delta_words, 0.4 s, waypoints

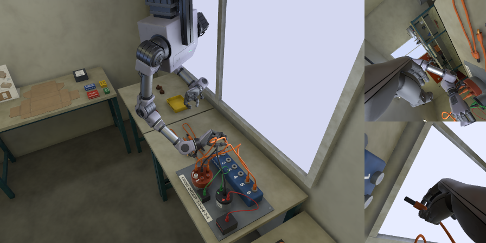R 176 958 965, 94 3 -35, 34 -24 91, 9, tips 15 35 124, 22 61 126, 5 57 125, -12 43 56, -28 40 51. L 15 915 1249, 19 5 -98, 98 -3 18, 25, tips 15 -26 124, 22 -67 125, 5 -67 125, -11 -40 66, -27 -38 60. Base. Camera 1983, -4 64 77, 100 6 0

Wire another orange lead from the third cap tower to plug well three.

R right 42 down 48 near 50 tipnear 4 cw 14 tipleft 7 close 9t502525490i499486495m500488494r500500500l500500500 L right 0 close 1t500500500i500500500m500499500r500500500l500500500 B500500500
